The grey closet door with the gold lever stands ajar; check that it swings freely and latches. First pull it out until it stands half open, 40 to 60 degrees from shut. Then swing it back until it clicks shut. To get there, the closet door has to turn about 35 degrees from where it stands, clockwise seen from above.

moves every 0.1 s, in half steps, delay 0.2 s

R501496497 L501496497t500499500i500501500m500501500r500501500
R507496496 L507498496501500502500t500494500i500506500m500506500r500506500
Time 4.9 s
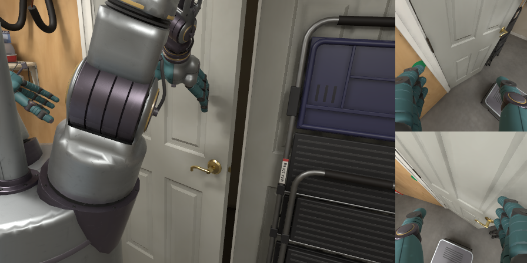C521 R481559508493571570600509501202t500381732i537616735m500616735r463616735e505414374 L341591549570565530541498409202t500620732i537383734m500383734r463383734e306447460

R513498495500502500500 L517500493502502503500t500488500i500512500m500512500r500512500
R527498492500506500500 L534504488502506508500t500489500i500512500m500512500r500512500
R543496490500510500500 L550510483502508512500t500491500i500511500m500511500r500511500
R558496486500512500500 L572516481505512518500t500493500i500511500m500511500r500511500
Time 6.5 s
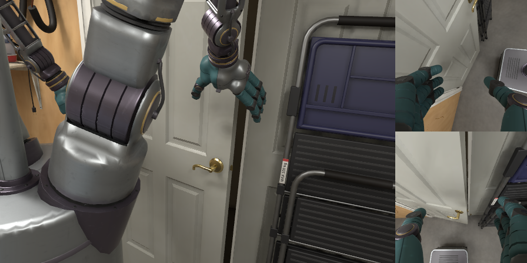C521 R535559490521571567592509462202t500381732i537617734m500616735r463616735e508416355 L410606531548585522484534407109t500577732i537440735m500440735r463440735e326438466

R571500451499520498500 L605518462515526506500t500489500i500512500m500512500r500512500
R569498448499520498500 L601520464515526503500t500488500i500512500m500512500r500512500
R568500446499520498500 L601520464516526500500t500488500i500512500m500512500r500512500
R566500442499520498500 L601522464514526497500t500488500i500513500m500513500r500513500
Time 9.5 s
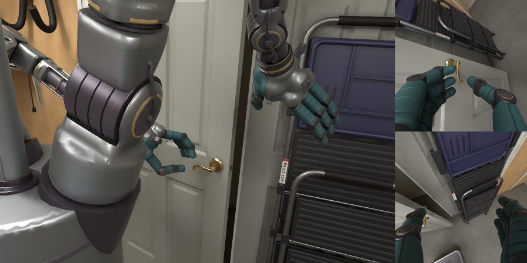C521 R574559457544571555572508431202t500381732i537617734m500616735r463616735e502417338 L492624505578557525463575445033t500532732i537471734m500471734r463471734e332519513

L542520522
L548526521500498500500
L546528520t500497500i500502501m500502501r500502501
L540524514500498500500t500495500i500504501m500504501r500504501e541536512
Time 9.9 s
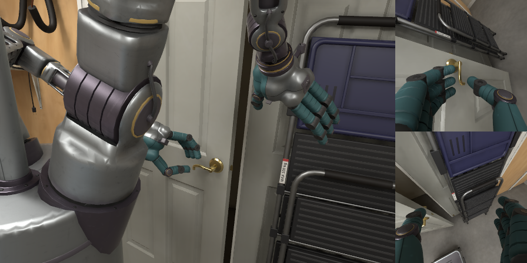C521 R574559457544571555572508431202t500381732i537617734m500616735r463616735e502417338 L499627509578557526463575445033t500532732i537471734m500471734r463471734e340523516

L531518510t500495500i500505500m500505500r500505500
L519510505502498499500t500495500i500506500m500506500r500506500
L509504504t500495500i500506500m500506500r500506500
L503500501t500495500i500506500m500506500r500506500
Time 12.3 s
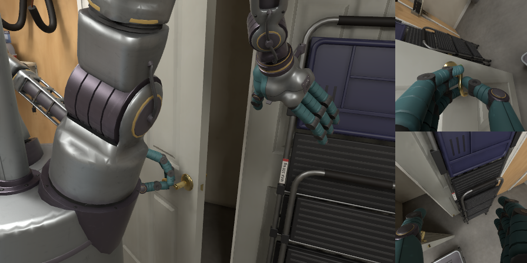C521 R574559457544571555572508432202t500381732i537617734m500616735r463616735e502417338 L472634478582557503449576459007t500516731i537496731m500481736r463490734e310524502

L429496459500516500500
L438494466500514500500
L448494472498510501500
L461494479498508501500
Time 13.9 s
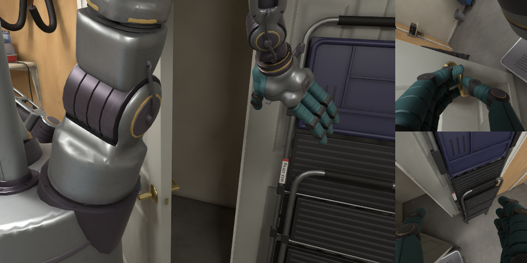C521 R573559457544571555572508432202t500381732i537617734m500616735r463616735e502417338 L449634465582557489443575467007t500517731i537496731m500482736r463491734e291518488

L582496544500482500500e573528558
L590496550500480500500e583526562
L591496557502480499500e588524559
L590496562502480499500m500517493e588524551
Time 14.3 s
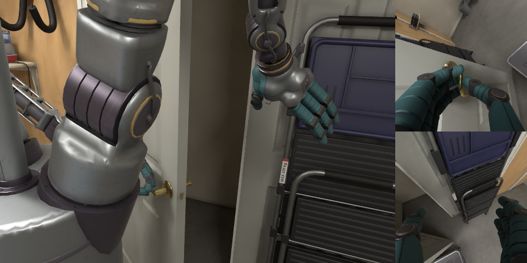C521 R574559457544571555572508431202t500381732i537617734m500616735r463616735e502417338 L464634473582557497447575460007t500517731i537496731m500482736r463491734e307523500

L588496563502480499500e588522547
L585496567500480500500e584522540
L583496571500478500500e583522534
L579496575502478499500e581520530
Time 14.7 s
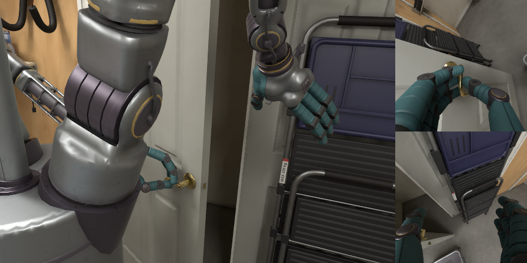C521 R574559457544571555572508431202t500381732i537617734m500616735r463616735e502417338 L483634487582557509453575454007t500517731i537496731m500482736r463491734e326526511

L578496578502480499500e578518525
L573496581502480499500e578514521
L569496583502478499500e574514518
L566496585502478499500e572516515
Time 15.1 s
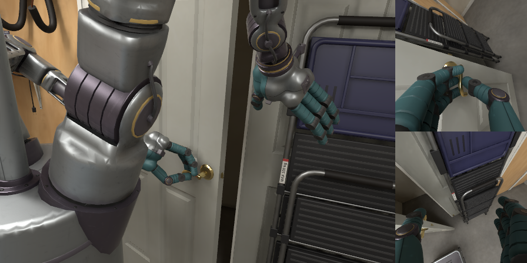C521 R574559457544571555572508431202t500381732i537617734m500616735r463616735e502417338 L503634506579557522461575446007t500517731i537496731m500482736r463491734e343528516

L563496588502478499500e567512513
L559496589502480499500e569510509
L552496585503480501500e564508508
L542496575502482499500e553510505
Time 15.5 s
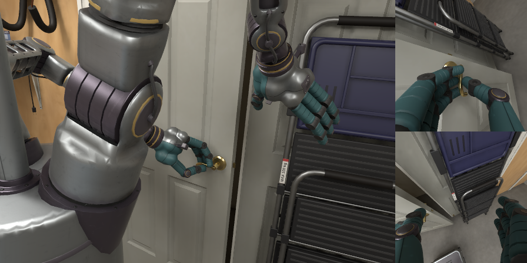C521 R574559457544571555572508431202t500381732i537617734m500616735r463616735e502417338 L517634525575557533469575441007t500517731i537496731m500482736r463491734e358529519

L531496560502486499500e540510503
L520496544502490499500e526510501
L513496532500492500500e523508501
L509496525500492500500
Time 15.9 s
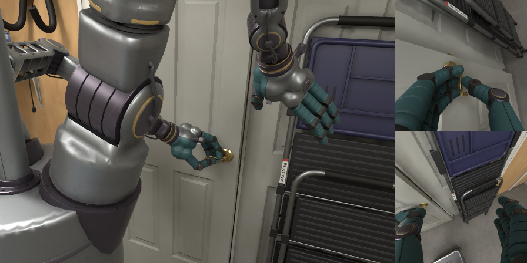C521 R574559457544571555572508431202t500381732i537617734m500616735r463616735e502417338 L524634538572557540474575439007t500516731i537496731m500481736r463491734e367530520

L507496521502494499500t500486494m500518492r500504498
L507496526502494499500
L510498531502494499500
L511498533
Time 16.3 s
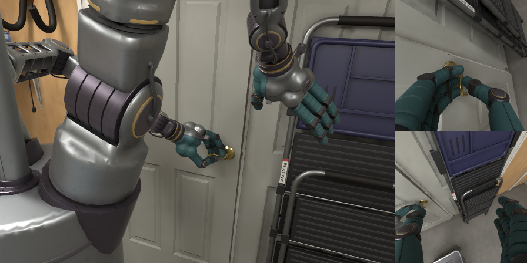C521 R574559456544571555572508432202t500381732i537617734m500616735r463616735e502417338 L526634542570557543477575438007t500517731i537496731m500482735r463491733e370530520

L509498529502496499500
R497496499
L498496508
Lt500484493m500513496r500505498
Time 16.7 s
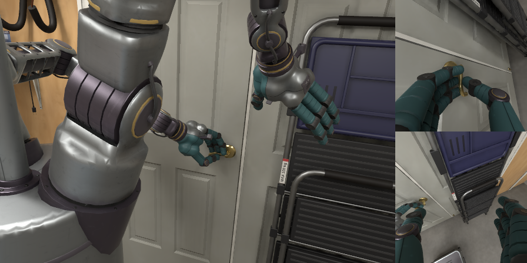C521 R574559457544571555572508432202t500381732i537617734m500616735r463616735e502417338 L528634546569557544478575437007t500517731i537496731m500482735r463492733e372530520

hold
hold
L498496505500498500500
L497496502
L494496497
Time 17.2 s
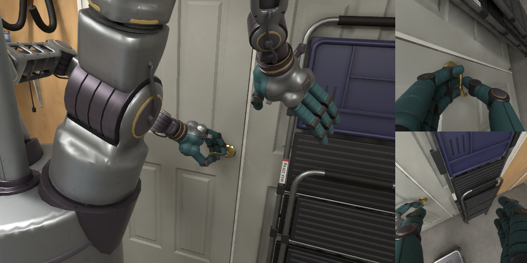C521 R574559457544571555572508432202t500381732i537617734m500616735r463616735e502417338 L528634546569557544479575437007t500517731i537496731m500482735r463492733e372530520

L494496494
L492496490
L490496487
L491496484e497510499
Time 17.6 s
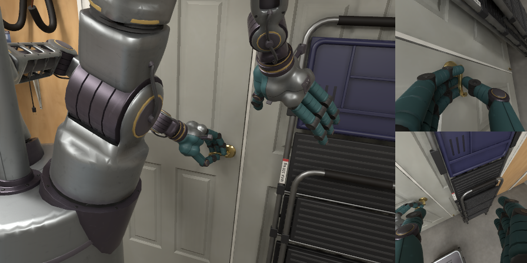C521 R574559457544571555572508432202t500381732i537617734m500616735r463616735e502417338 L528634545569557545479575438007t500516731i537496731m500481736r463490734e372530520

L490494483t500486494m500516494r500508496
L491494480
L496496497500500500500
L497494499t500489495m500519493r500511495
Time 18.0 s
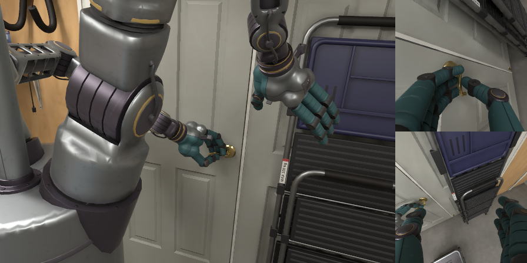C521 R574559457544571555572508432202t500381732i537617734m500616735r463616735e502417338 L528634545569557545479575438007t500514730i537496731m500479737r463488735e371531520

hold
hold
hold
hold
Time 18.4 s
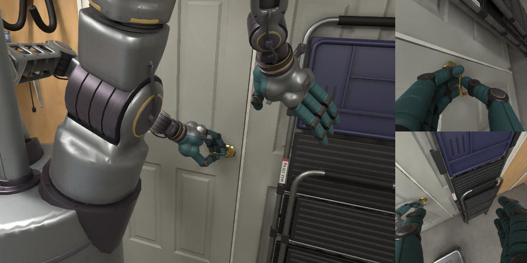C521 R574559457544571555572508432202t500381732i537617734m500616735r463616735e502417338 L528634545569557545479575438007t500514730i537496731m500479737r463489734e371531520

L493492492t500490496m500516494r500508496
L491492491t500496498m500507498r500504498
L491490491t500501500m500499500r500499500
L488488491i500499500
L488488491t500501499i500497500m500499499r500499499
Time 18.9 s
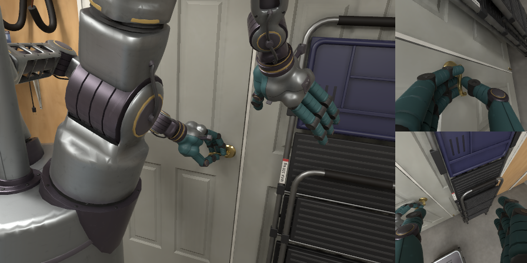C521 R574559457544571555572508432202t500381732i537617734m500616735r463616735e502417338 L527634545569557545479575438009t500515730i537496731m500478737r463487735e371531520

L488490491t500502500i500496500m500498499r500500499
L487490489t500505501i500494501m500496500r500498499
L482486487i500493502m500499500r500497499
L473478481t500510501i500487502m500496499r500492498
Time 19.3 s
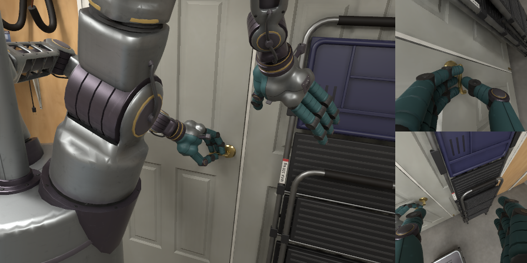C521 R574559457544571555572508432202t500381732i537617734m500616735r463616735e502417338 L526632544569557545479575438012t500516730i537493731m500477736r463483736e369529520

L463468475t500515501i500482503m500492499r500486499
L452458458t500518501i500480502m500487499r500484500e460474497
L442452445t500519500i500479501m500484499r500483500e451470495
L438452438t500515500i500483500m500487499r500487500e455468493
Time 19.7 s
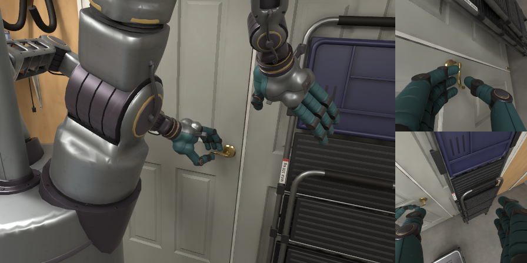C521 R574559457544571555572508432202t500381732i537617734m500616735r463616735e502417338 L518626537569557545479575438035t500531732i537473734m500468735r463469734e363524520

L443456438m500493500e459470493
L456466449e469478494
L470476466
L485490481
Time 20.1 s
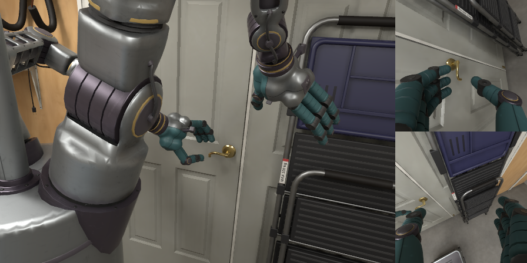C521 R574559457544571555572509432202t500381732i537617734m500616735r463616735e502417338 L507617525569556546479576438061t500546732i537457734m500456735r463457734e353518518

hold
hold
hold
hold
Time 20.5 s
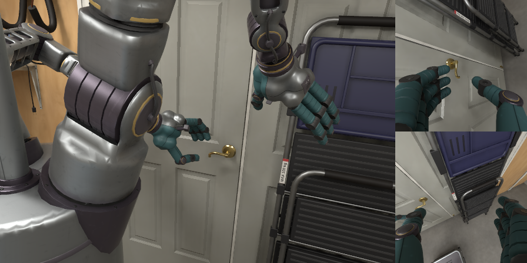C521 R574559457544571555572508432202t500381732i537617734m500616735r463616735e502417338 L505617523569557545479575438062t500546732i537456734m500456735r463456734e352517518

hold
L497494499
hold
hold
hold
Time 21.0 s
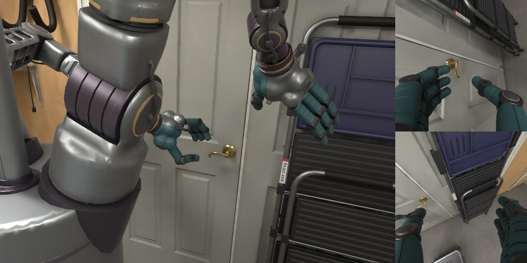C521 R574559457544571555572508432202t500381732i537617734m500616735r463616735e502417338 L505616523569557545479575438062t500546732i537456734m500456735r463456734e352516518

hold
hold
hold
hold
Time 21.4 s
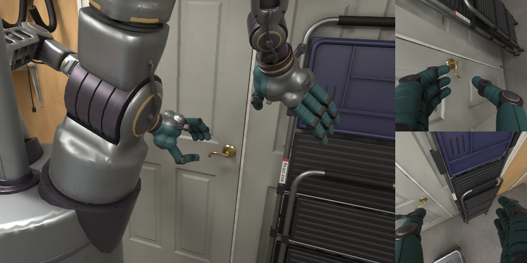C521 R574559457544571555572508432202t500381732i537617734m500616735r463616735e502417338 L505616523569557545479575438062t500546732i537456734m500456735r463456734e352516518

hold
hold
hold
hold
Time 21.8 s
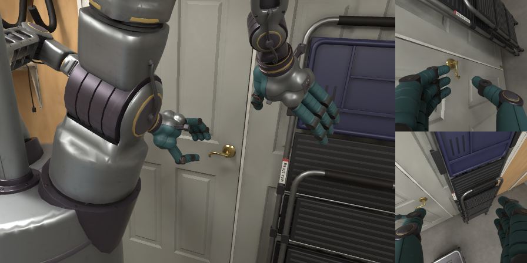C521 R574559457544571555572508432202t500381732i537617734m500616735r463616735e502417338 L505616523569557545479575438062t500546732i537456734m500456735r463456734e352516518

done
